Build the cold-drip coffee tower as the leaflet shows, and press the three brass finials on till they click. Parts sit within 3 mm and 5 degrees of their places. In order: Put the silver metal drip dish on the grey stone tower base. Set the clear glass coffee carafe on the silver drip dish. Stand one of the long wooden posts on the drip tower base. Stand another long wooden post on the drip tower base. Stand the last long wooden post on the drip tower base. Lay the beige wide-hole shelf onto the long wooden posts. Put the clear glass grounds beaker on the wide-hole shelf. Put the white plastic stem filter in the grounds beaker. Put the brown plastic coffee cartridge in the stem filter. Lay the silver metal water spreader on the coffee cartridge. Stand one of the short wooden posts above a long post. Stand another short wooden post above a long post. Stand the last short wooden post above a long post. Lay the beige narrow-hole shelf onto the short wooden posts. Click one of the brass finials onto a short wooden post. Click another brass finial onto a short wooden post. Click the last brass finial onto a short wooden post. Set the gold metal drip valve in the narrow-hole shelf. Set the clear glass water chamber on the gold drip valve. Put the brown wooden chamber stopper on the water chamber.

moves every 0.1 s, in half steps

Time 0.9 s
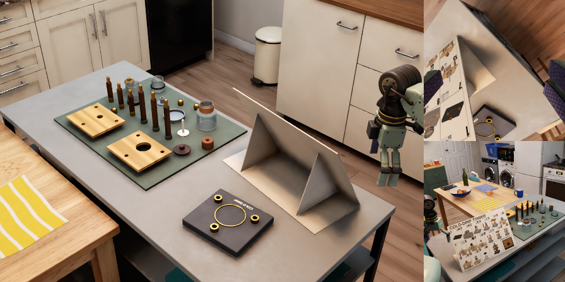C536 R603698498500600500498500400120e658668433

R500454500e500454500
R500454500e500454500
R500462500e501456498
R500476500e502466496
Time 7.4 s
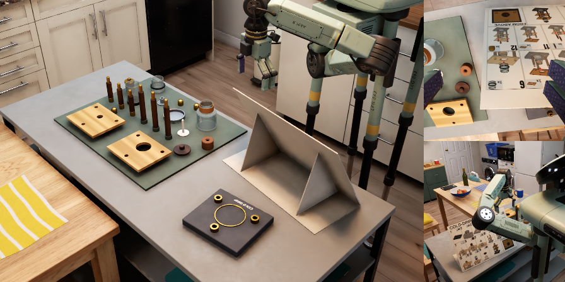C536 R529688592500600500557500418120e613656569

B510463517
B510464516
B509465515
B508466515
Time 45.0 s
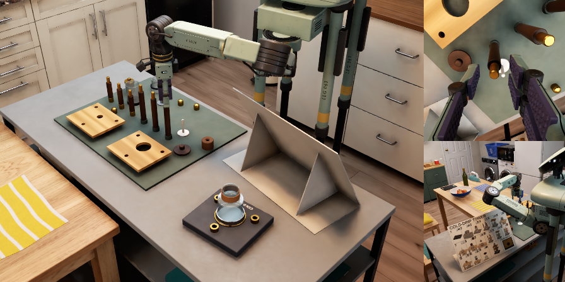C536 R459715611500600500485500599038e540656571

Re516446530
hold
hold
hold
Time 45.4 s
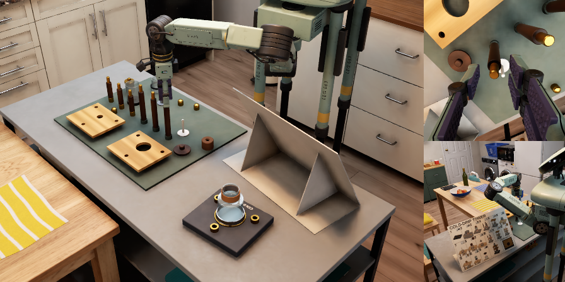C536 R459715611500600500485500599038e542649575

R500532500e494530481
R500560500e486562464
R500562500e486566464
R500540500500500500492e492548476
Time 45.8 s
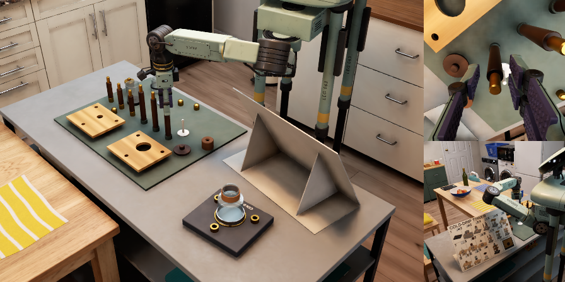C536 R459724611501600500485500599038e540658570

R499518502e494532484
R500508500500500500473e497526488
R500504500e496524489
R500504500e498522490
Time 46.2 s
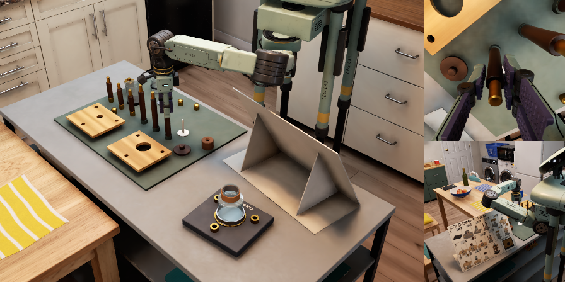C536 R459726611500600500485500599019e539665567

Re498512495
R500502500
hold
hold
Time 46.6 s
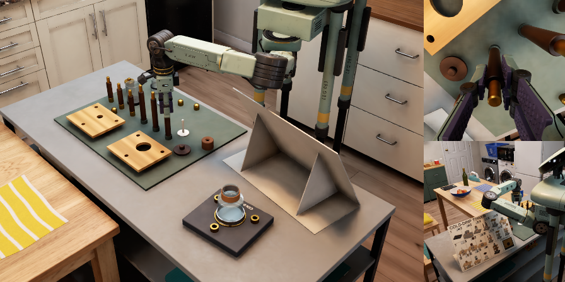C536 R459726611500600500485500599018e538666567

R500484500e498514495
R501464498e497520492
R501442494e499506497
R505434485500500500500
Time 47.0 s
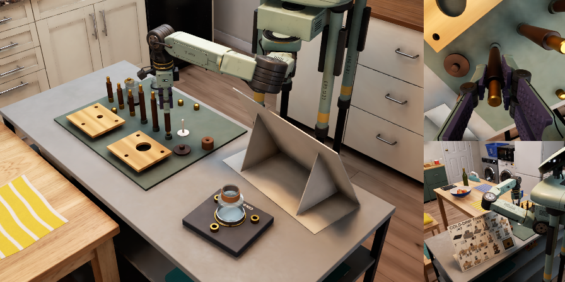C536 R460720610500600500485500599018e538668566

R510444456
R515462427
R514478402
R509484391500502500500
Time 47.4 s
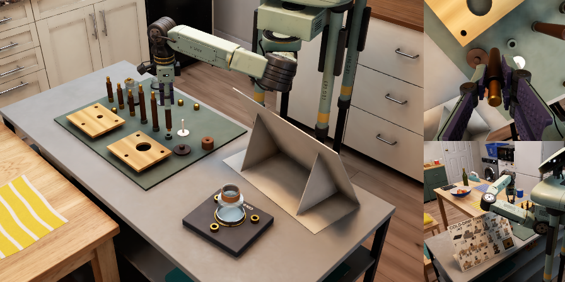C536 R462711597500600501485499599018e545667565

R503486385e530498497
R497486383e520494501
R494484386
R493486387497502501500
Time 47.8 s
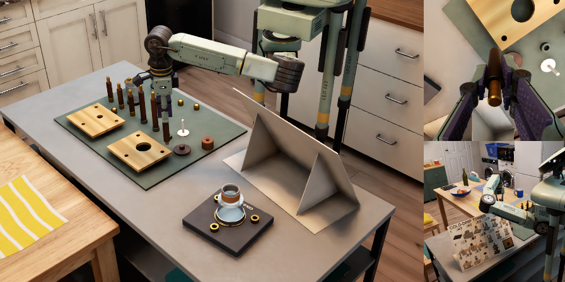C536 R462708573500600501486499599018e549668564

R494488390
R495490393
R496494418498500499500
R498498445
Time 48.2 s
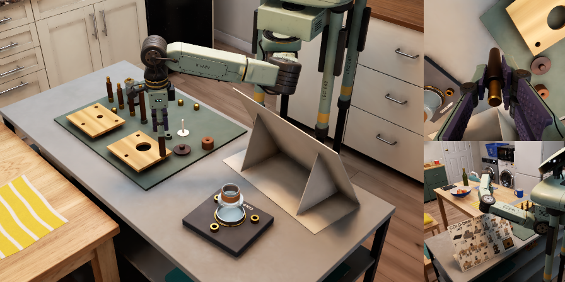C536 R461706553500600501487499599018e547669564

R498500472
hold
hold
hold
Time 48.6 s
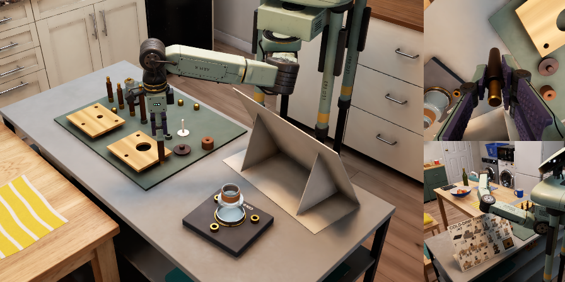C536 R460706549500600500487500599018e546669564

hold
hold
R499498502
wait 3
B498502503
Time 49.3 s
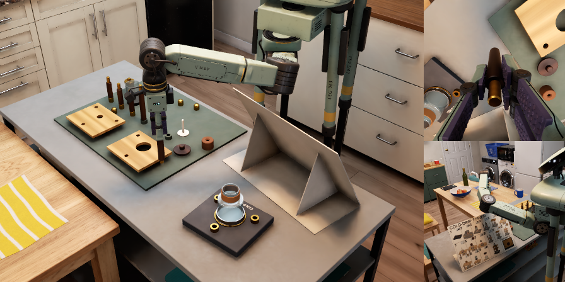C536 R460706549500600500487500599018e546669564

B493509511
R502500501 B485519522
B478528533
B473533540
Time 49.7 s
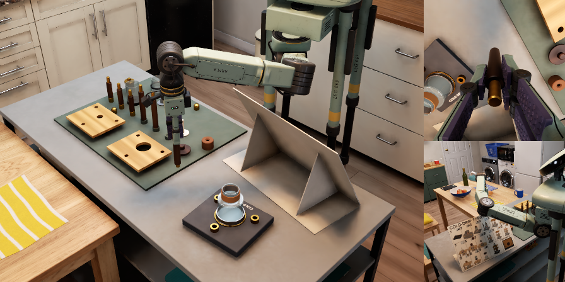C536 R477706543501600500481500598018e561669563

B472535543
B472534543
B476530537
B481523529
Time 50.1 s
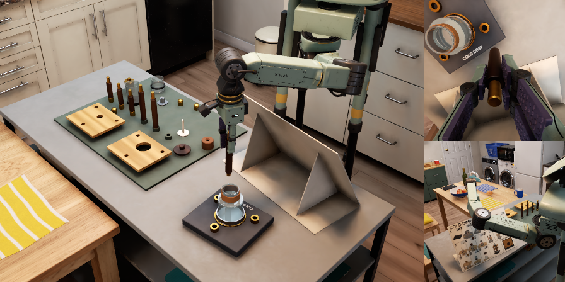C536 R514706533500600500470499595018e596669563

R497500501 B489514517
hold
hold
hold
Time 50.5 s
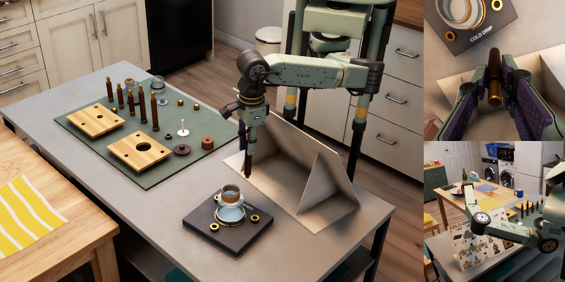C536 R523706531500600500467500594018e604669563

hold
hold
hold
hold
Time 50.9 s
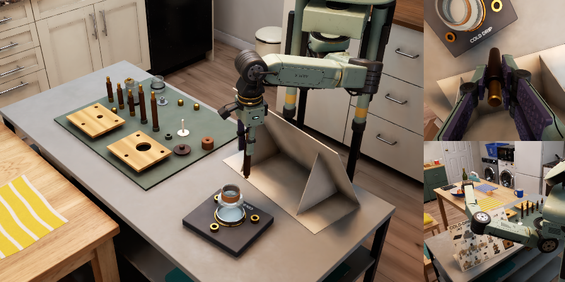C536 R523706531500600500467500594018e604669563

R503500484
R508502466
R513514442
R518526422500502500500
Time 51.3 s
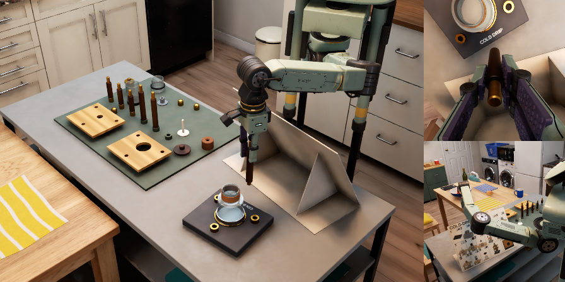C536 R525708523500600501467499594018e602670563

R521534412
R520534414
R515528434
R510518456
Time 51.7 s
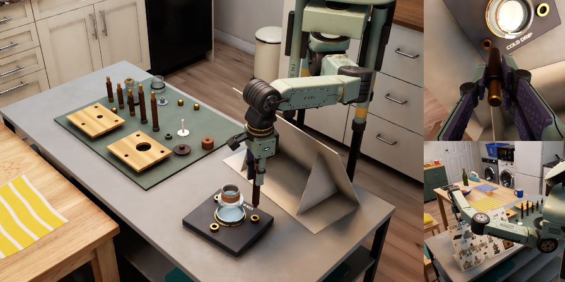C536 R528714507500600501468499595018e597674561

R506510478
R502504492497502501500
R501500498
hold
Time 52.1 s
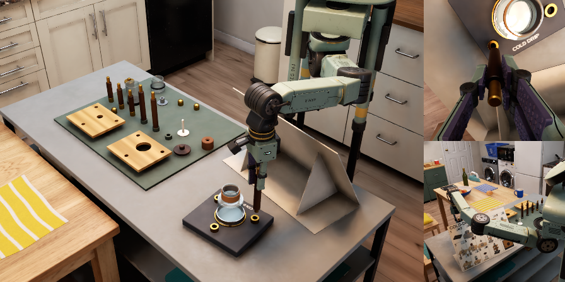C536 R529715505500600500468500595018e597675561

hold
hold
hold
R498498499
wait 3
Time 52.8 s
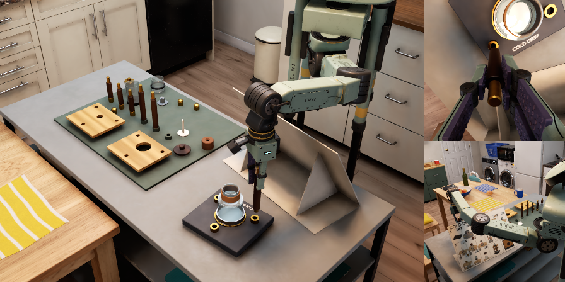C536 R529714505500600500468500595018e596675561

R497508496
R495518493501500498500
R495524493
R495522496
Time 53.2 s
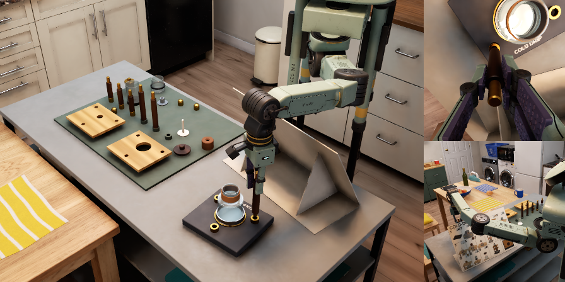C536 R528718504501600501468500595018e595676561

R498518499
R500518500
R500518500
R500516500
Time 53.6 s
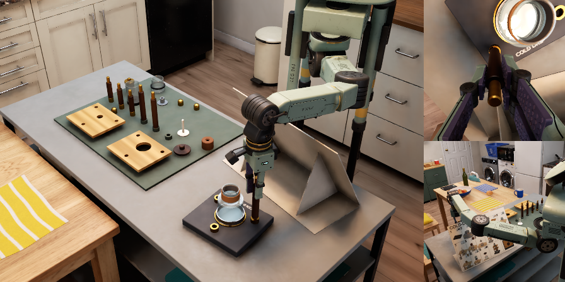C536 R528722504501600500468500595018e595678560

R500508500
hold
hold
R500500500500500500514
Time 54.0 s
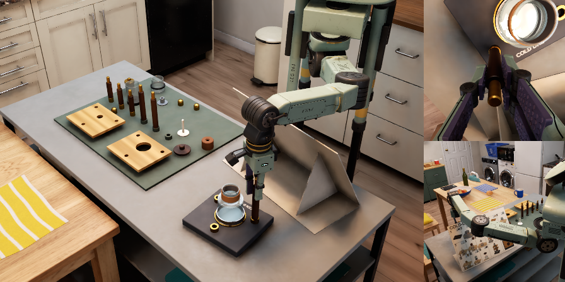C536 R528723504501600500468500595018e596679560

hold
hold
hold
hold
hold
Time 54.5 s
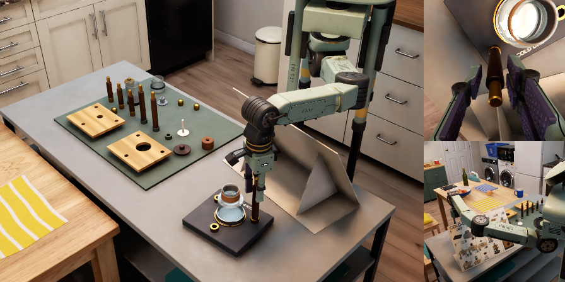C536 R528723504501600500468500595032e596679560

R500484500
R500462500
R499432502
R498414504500500500506
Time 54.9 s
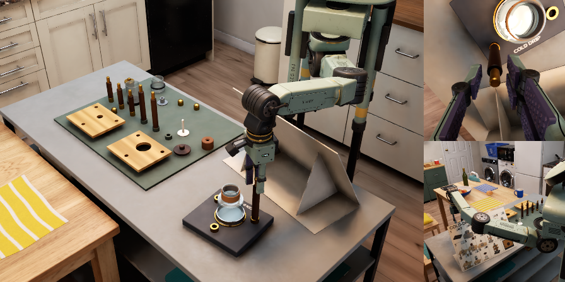C536 R528713504501600500468500595032e594675561

R494416508
R487432518
R471460541499500502500
R455480565498500504500
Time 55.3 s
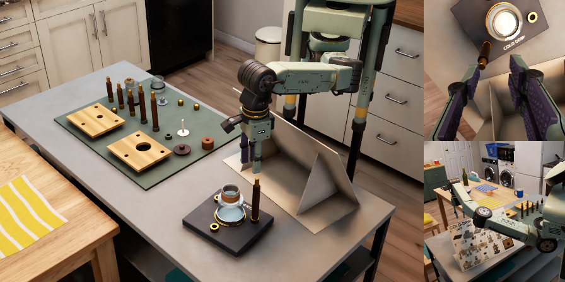C536 R523701510500600500468500595038e590668564

R443496581498500504500
R437500587498500504500
R435502593500500504500
R436502594499500506500
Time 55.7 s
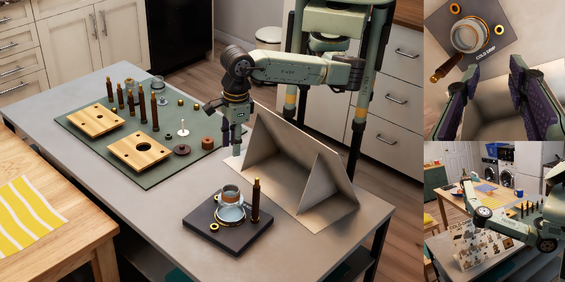C536 R511701528497600498468501595038e592667564

R436502595
R436502594500500504500
R434502595500500504500
R435502593499500506500
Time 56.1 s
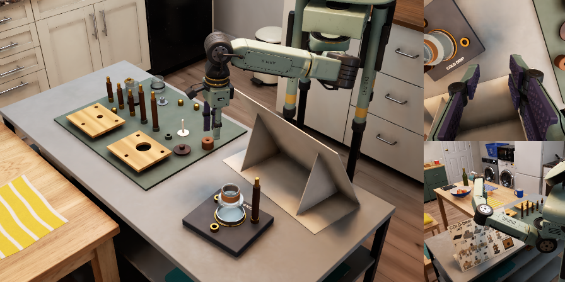C536 R498701548494600497468501595038e588665565

R436500591499500506500
R436502591500500504500
R436502591500500504500
R434502595499500506500
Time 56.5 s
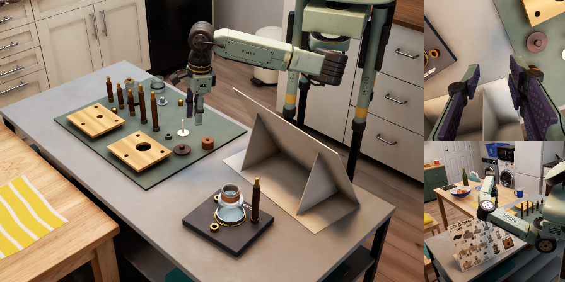C536 R484701567491599496468501595038e579664567

R436500595499500506500
R436502594499500506500
R436502591
R434502595500500504500
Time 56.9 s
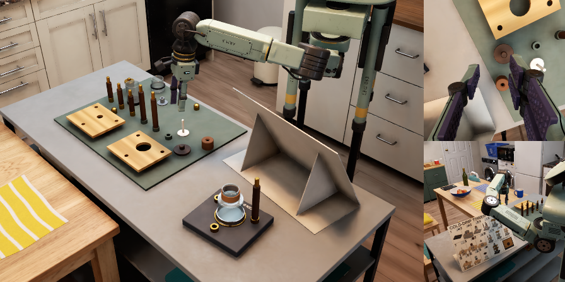C536 R471702586487599495468500595038e567662572

R435502593499500506500e430514526
R434502595e425528526
R436502591499500506500e426518533
R435502593497500505500e429502545
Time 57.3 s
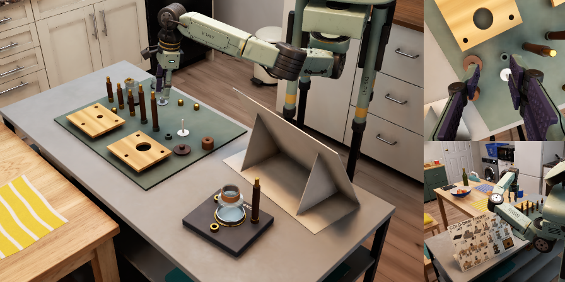C536 R458702605484599495468500595038e552665578

R438502590497500505500
R444502584497500505500
R456500563
R471500541500500504500
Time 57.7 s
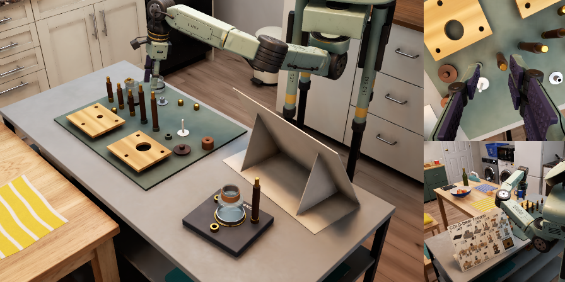C536 R448702621481598493468501595038e540664588

R485500522
hold
hold
R500500500
hold
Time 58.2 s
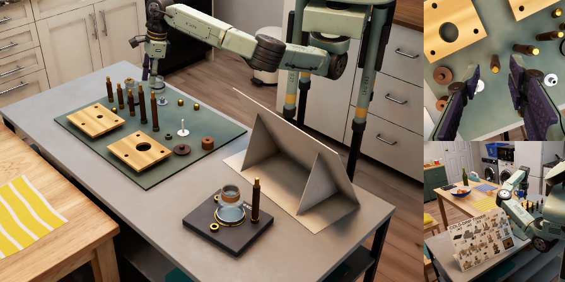C536 R446703623480598493468500595038e538664590

Re507484504
Re513466511
Re514456516
Re513462515
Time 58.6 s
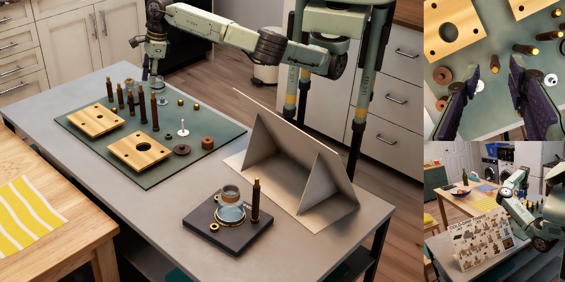C536 R446703623480598493468500595038e540659592

hold
hold
R500504500
R504516502e498514490
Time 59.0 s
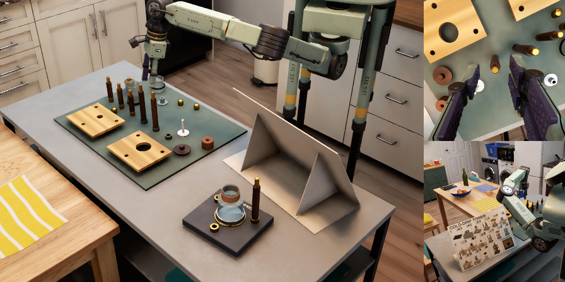C536 R446703623480598493468500595038e541656593

R506534505e494532479
R507554504e490554471
R504568502e492558471
R500576500e494548479
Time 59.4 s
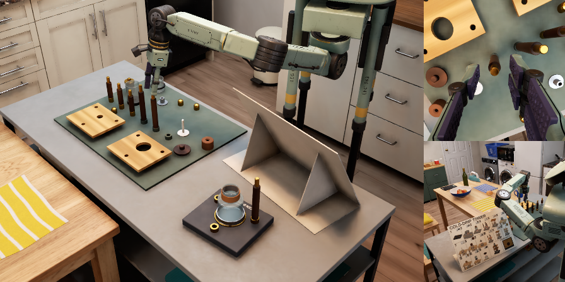C536 R447713623480598493468500595038e540665588

R500572500e496536485
R502556501
R500534500500500500492
R500518500
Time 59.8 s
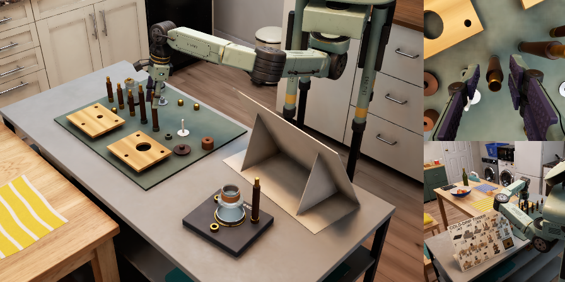C536 R447724623480598493468500595036e539671585

R500508500500500500475
R500504500
R500502500
hold
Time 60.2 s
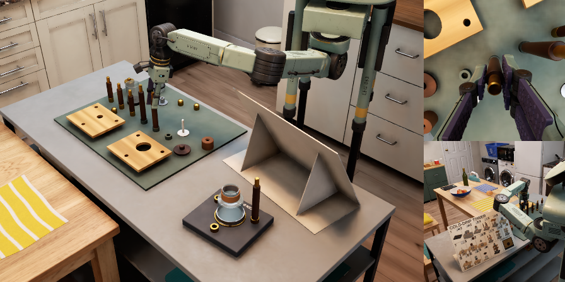C536 R447725623480598493468500595019e539671585

R500502500
hold
hold
R500484500500500500490
R501464498
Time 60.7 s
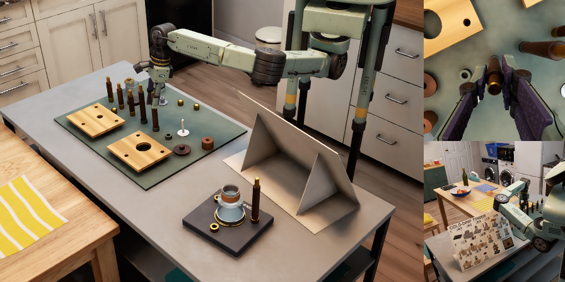C536 R448725623480598493468500595018e539671585

R502442492
R506436483500498500500e507488499
R517452455500494500500e519506480
R529478427500492500500e535510464
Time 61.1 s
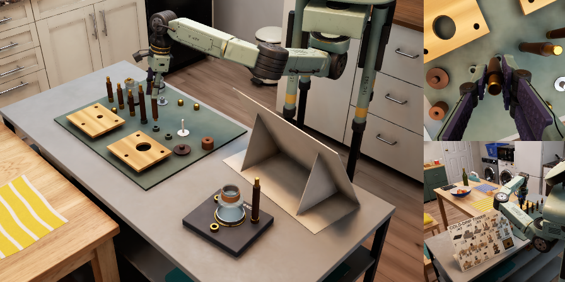C536 R449713619480598493466500594018e541669585

R537494402501490498500
R537500391501488498500
R538502385500486500500
R535502388500486500500
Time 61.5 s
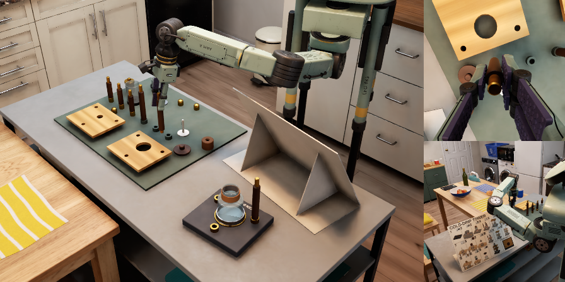C536 R456713598481598492459499591018e553670575

R534502385498486499500
R533502387498488499500
R535502383498488499500
R535502383500486500500
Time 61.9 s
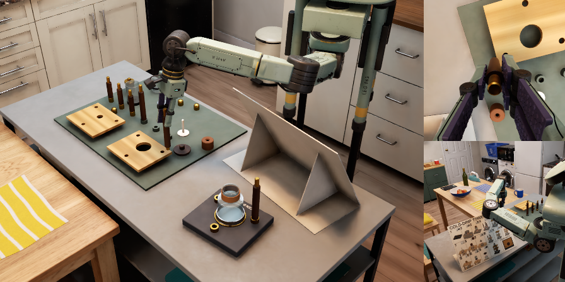C536 R463713574482598490451500587018e562671570

R535504388500486500500
R536502386500486500500
R537502387498488499500
R539502388498488499500
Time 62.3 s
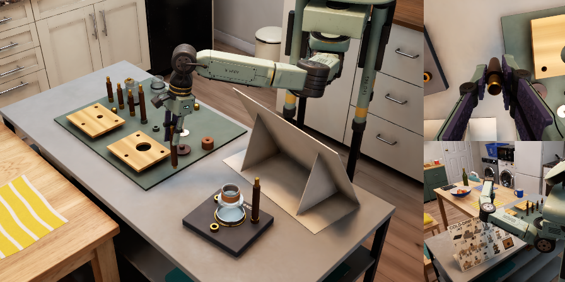C536 R470714551483598489442500582018e569673567

R543502390497488501500
R546502391499486502500
R552502394500486500500
R554502395498486499500
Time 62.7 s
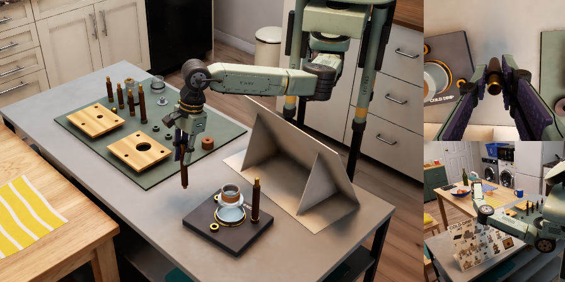C536 R480714528484598487435499576018e573674565

R560502396498486499500
R564502402498488499500
R569502405500488500500
R565500416499488502500
